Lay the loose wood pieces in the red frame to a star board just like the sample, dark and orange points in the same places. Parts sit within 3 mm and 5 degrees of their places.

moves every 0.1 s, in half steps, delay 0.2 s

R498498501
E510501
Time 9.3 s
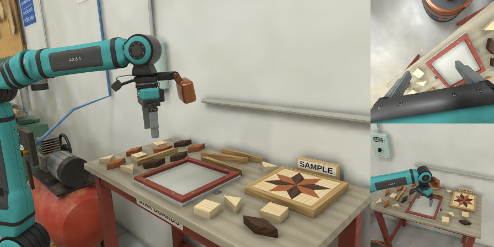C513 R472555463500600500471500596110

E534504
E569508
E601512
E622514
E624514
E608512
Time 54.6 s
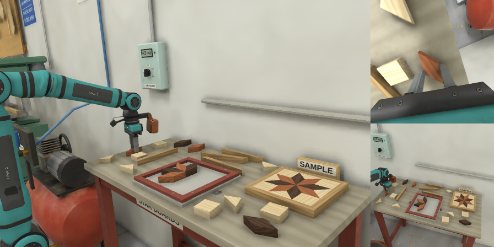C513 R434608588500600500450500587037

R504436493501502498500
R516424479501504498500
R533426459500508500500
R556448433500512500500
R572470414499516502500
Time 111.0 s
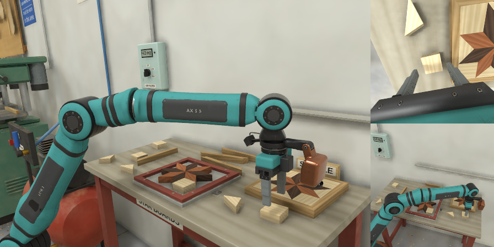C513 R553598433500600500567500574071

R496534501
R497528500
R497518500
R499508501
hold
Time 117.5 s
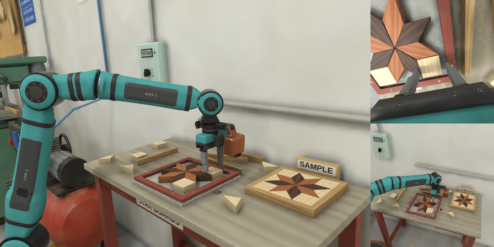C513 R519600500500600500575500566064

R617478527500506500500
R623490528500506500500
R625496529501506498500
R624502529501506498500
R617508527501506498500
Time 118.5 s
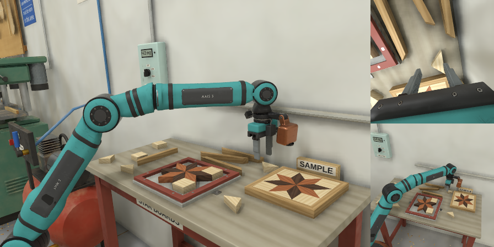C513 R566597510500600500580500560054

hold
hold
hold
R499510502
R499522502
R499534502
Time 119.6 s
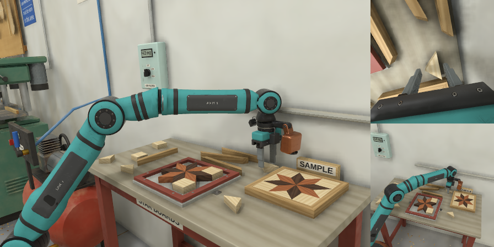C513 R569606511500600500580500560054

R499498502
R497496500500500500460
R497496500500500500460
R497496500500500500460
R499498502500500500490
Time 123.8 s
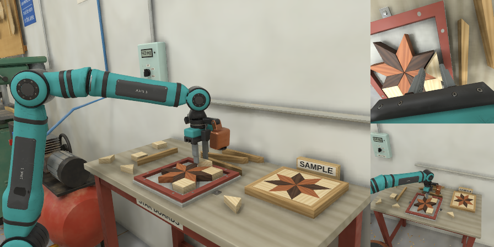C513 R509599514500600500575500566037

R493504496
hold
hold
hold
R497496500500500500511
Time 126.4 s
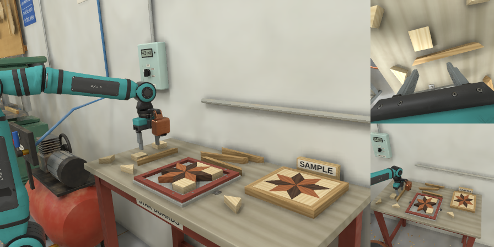C513 R454594557501600500577500564071

R456516534
R480508515
R493502505502502501500
hold
R498498499
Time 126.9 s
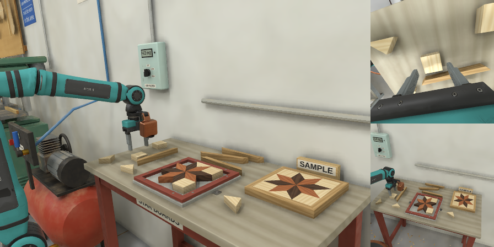C513 R442598567500600500577500564071

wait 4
R500498497
hold
hold
hold
R498510499
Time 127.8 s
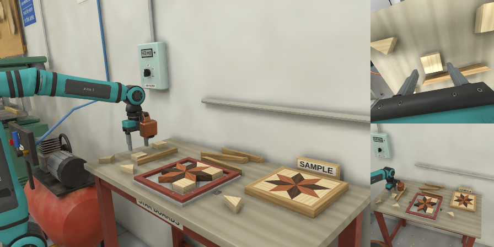C513 R442598567500600500578500563071

R497522500
R497536500
R497538500
R498530499
R498520499
hold
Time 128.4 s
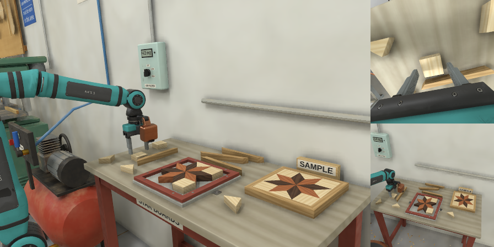C513 R442603567500600500578500563071

R498502499
hold
R498498499500500500460
R498498499500500500460
R498498499500500500460
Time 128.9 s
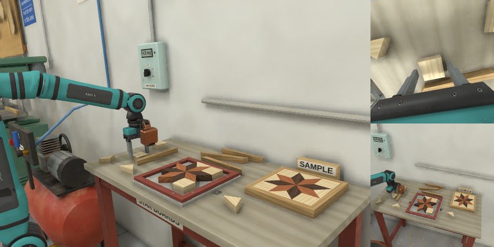C513 R442606567500600500578500563071

R498498499500500500490
R498498499500500500490
R498498499500500500490
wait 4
R498490499
R498480499
R500454497
R503432490
R512422466
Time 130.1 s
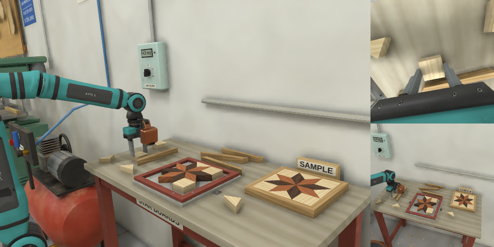C513 R442605567500600500578500563053

R523430439500498500500
R536452408
R547474386
R551492371498498499500
R553498367
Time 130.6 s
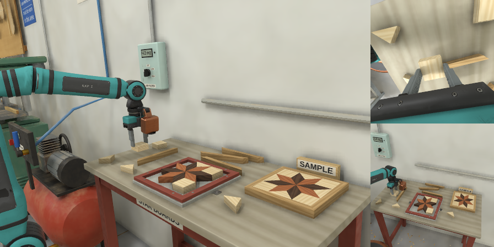C513 R446592558500600501577500564053

R553500367498498499500
R554498368498498499500
R555500366
R553502366498496499500
R550512374
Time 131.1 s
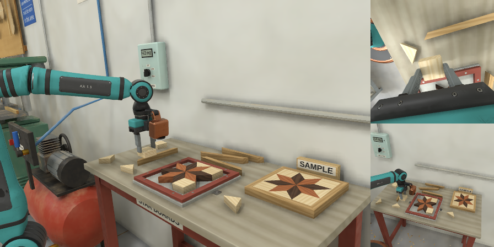C513 R457591531500600501576499565053

R545520386
R533522417
R521518446
hold
R502502491
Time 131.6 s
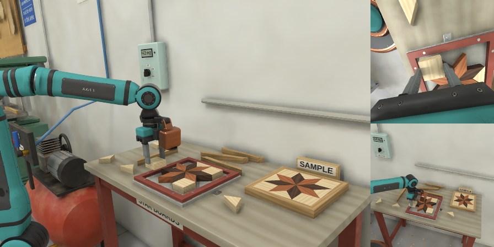C513 R468593505500600502575499566053

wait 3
R497498500
hold
hold
R496498502
hold
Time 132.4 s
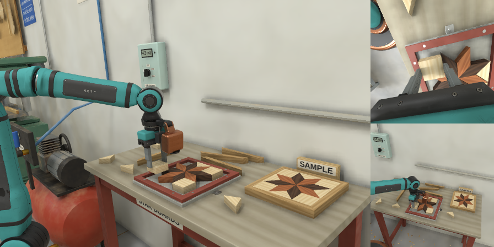C513 R469595502500600501575500566053

hold
R499498502
hold
hold
R500508500
R499520502
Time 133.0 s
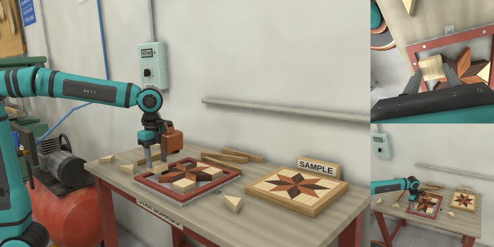C513 R469595502500600501575500566053

R499530502
R497530500
R500524500498498499500
R503516500
R506508500
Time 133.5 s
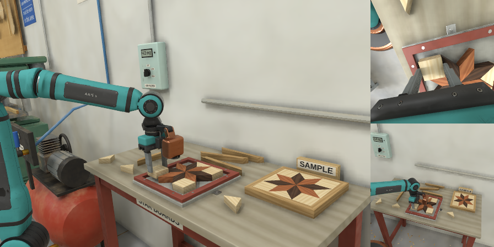C513 R469600502500600501575500566053

R506504500
hold
hold
hold
R497496500500500500511
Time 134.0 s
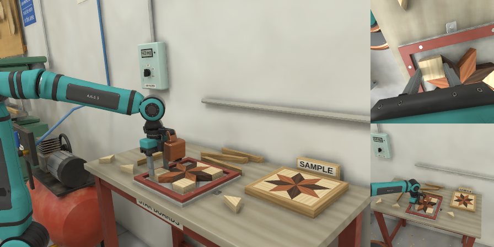C513 R470602502500600500575500567053

hold
hold
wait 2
R493492505
R487482512
R466468529500496500500
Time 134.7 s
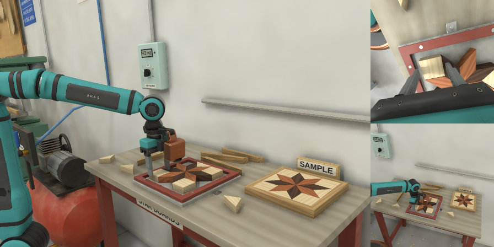C513 R470602502500600500575500567064

R445458550500492500490
R423464571500488500500
R408476584500488500500
R403490590500488500500
R401500591501486501500
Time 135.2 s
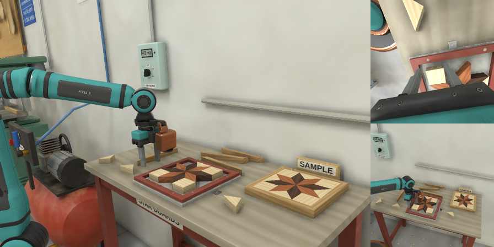C513 R461596512500600500571500570054

R408508586501486501500
R418514576501488501500
R441516555
R462512532503496500500
R483508514
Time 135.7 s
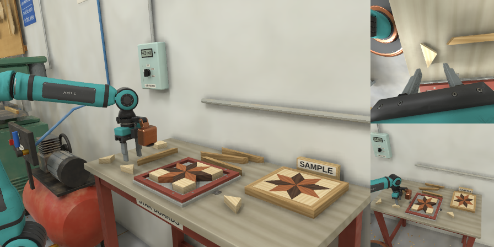C513 R441597530500600499564500577054

hold
R498498501500500500500
hold
hold
R497510500
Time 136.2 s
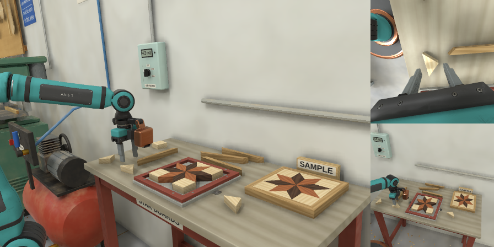C513 R438598533500600500563500577054

R497522500
R497534500
R497536500
R497530500
R499520498
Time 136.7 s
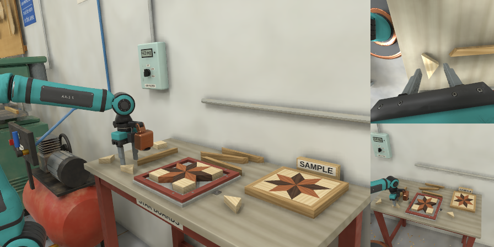C513 R438602533500600500563500577054

R499510498
hold
hold
R498498501500500500460
R498498501500500500460
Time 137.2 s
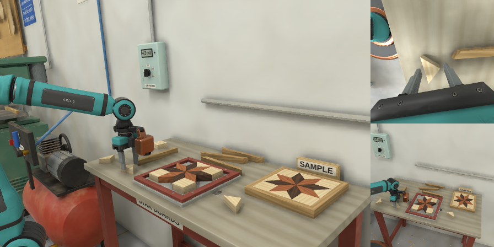C513 R438606533500600500563500577054

R498498501500500500460
R499498498500500500490
R499498498500500500490
R499498498500500500490
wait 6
R499498498
hold
hold
R499492498
R499482498
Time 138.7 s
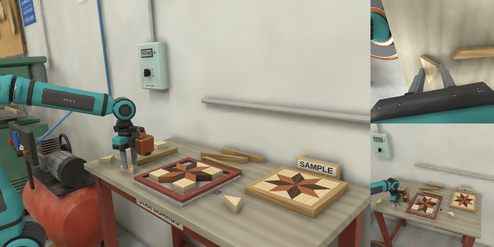C513 R438606533500600500563500577037

R499460498
R502440496
R514428483500502500500
R531430469500504500500
R555450444500506500500
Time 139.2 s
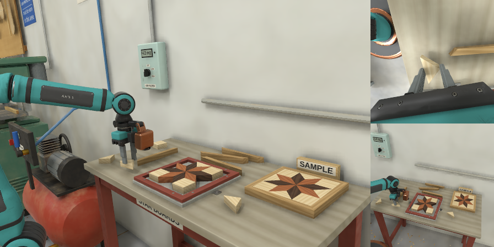C513 R438599532500600500563500577037

R573470428500508500500
R585488412500508500500
R588494407499510498500
R587498403499510499500
R584500403499510499500
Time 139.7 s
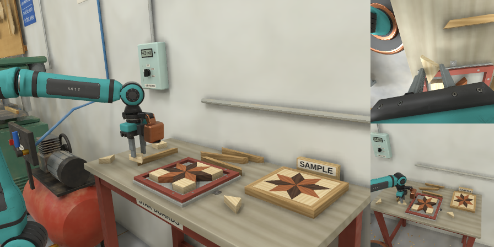C513 R452591519500600501567500574037

R584502400499508499500
R581504400497508500500
R576510406497508500500
R566516417499508499500
R545518441499506499500
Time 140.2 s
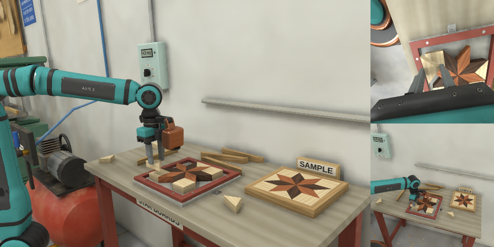C513 R471592498500600501572500569037

R525514464
R511506485
hold
hold
hold
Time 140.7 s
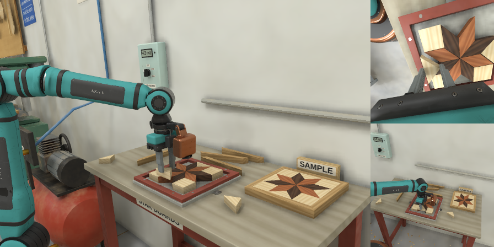C513 R479595487500600500574500567037

R497498500
hold
R496504502
R497514503
R497526503
R497532503500502500500
R499528501
R500520503
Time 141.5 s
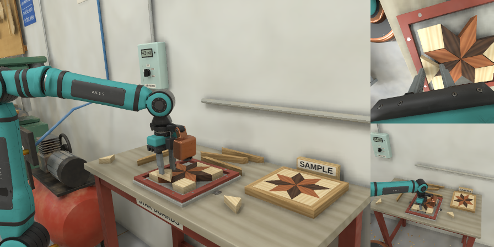C513 R479597488500600500574500567037

R502512504
R502506504
R502502504
R500498503
hold
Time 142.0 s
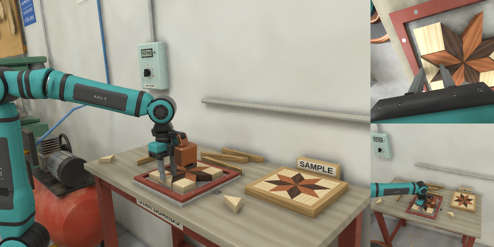C513 R480602488500600500575500566037

hold
hold
hold
R497498500500500500511
hold
hold
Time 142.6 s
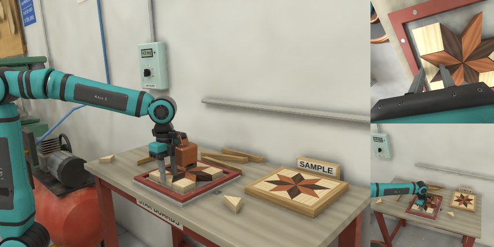C513 R480602488500600500575500566037

hold
R500494500
R504488495
R519476485500504500500
R539462468500510500500
R562456450500514500507
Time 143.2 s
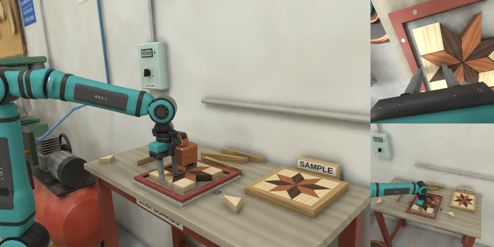C513 R480602488500600500575500566048

R581464435500518500500
R593478426500520500500
R598490421498524499500
R600496421498524499500
R599498422498524499500
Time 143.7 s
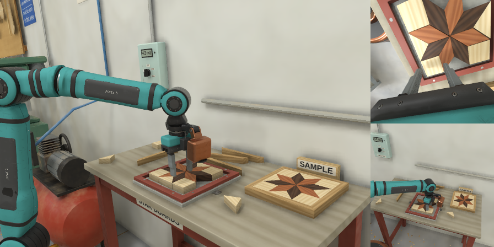C513 R494595478500600500581500558055

R599500422500522500500
R598502422500522500500
R592508426498522499500
R585516432499520497500
R566518448499516497500
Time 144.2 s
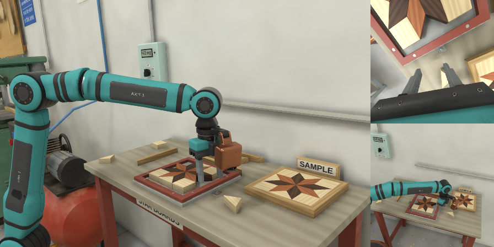C513 R516595460499600500590500543055

R544516466
R521508484498504499500
hold
R500498500
hold
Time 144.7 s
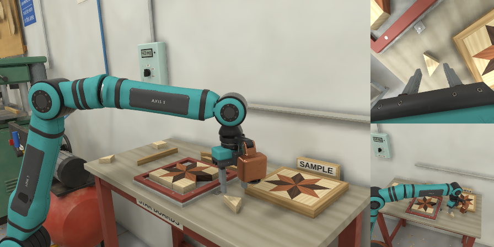C513 R529598449500600500594500533055

hold
hold
hold
R497496503
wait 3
R497508501
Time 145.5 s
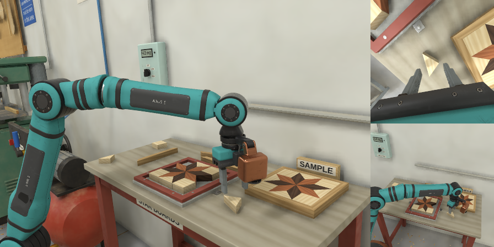C513 R530598449500600500594500533055

R497520501
R499532502
R499536502
R497528501
R497518501
R497508501
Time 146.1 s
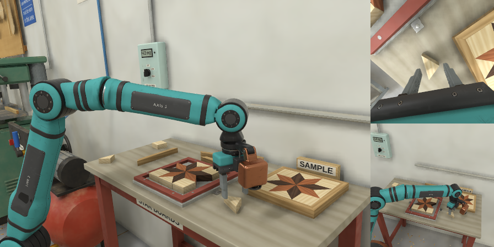C513 R530603449500600500594500533055

R497502501
hold
hold
R497496501500500500460
R497496501500500500460
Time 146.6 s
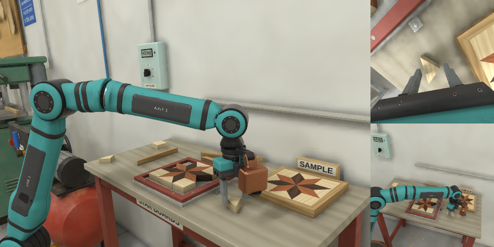C513 R530606449500600500594500533055

R497496501500500500460
R497498501500500500490
R497498501500500500490
R497498501500500500490
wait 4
R497490501
R497478501
R497454501
R496432505501494498500
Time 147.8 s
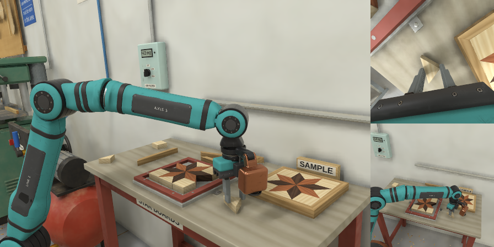C513 R530606449500600500594500533037

R490426516501478498500
R481434529500458500500
R472458545500434500500
R464478556500418500500
R458492561500406500500
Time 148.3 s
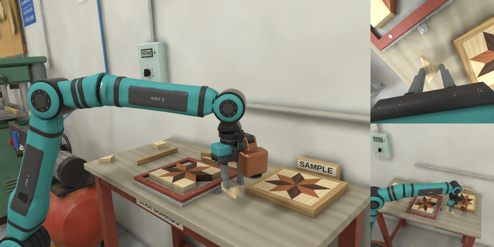C513 R528595451500600500590500543037

R458496564500404500500
R458496563500402500500
R459496564502404499500
R458496565502404499500
R457496564502404499500
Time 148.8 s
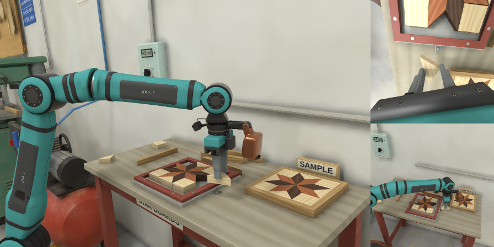C513 R521592464500600499543500590037

R457498563500402500500
R459500564500404500500
R461504561500408500500
R465510554502418501500
R474510539502440501500
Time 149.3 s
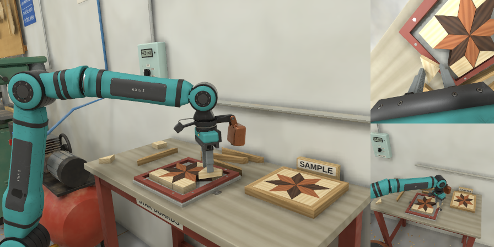C513 R512592478500600500471500596037

R483508524502464501500
R492504511500484500500
hold
hold
hold
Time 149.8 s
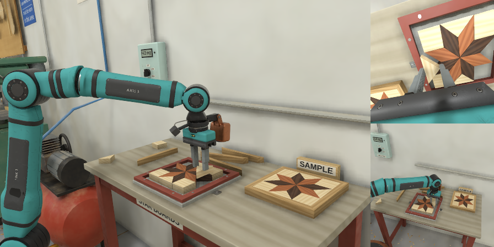C513 R507594486500600500434500575037

R497508500
R496520502
R496530502
R497532503
R497524503
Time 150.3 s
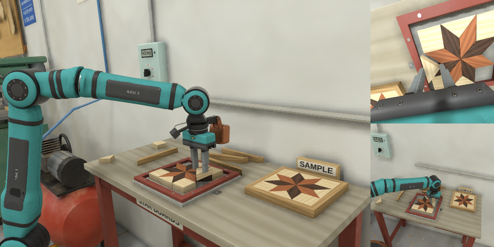C513 R507597486500600500434500575037

R496518505
R493508505
R493502505
hold
R497498503
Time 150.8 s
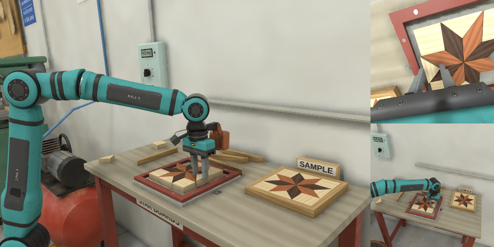C513 R506602486500600500434500575037

hold
hold
R496496502500500500511
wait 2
R499498502
R497494503
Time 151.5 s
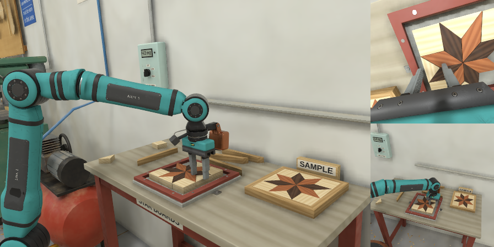C513 R506602487500600500434500575048

R492488506
R476474519
R453458536
R429454554500500500507
R410464570
R399480579500502500500
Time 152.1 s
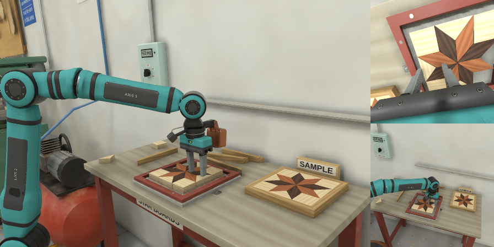C513 R503599489500600500434500575048

R395490584
R394494583500502500500
R394496583500502500500
R394498583
R395498584502502501500
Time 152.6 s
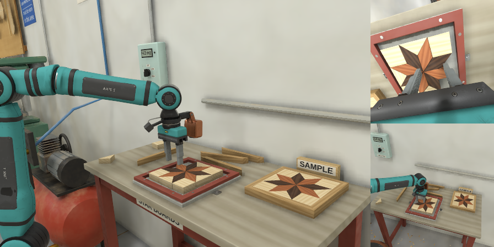C513 R482594506500600500435500576055

R395498581502502501500
R395498581
R393498580502502501500
R392498582502502501500
R394498581
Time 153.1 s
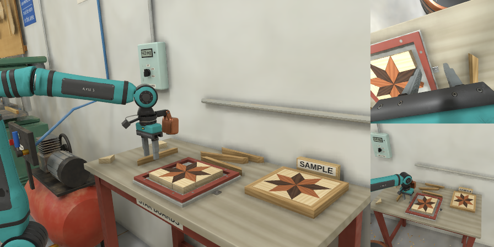C513 R460594523500600499436501577055

R396498583502502501500
R394498581
R395498584502504501500
R394498584
R395500582
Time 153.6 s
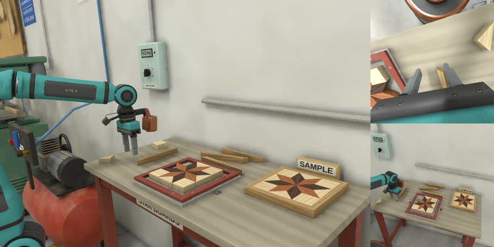C513 R437594541500600499437501578055

R399508578
R406516574503502500500
R424520557
R449516539
R474508520
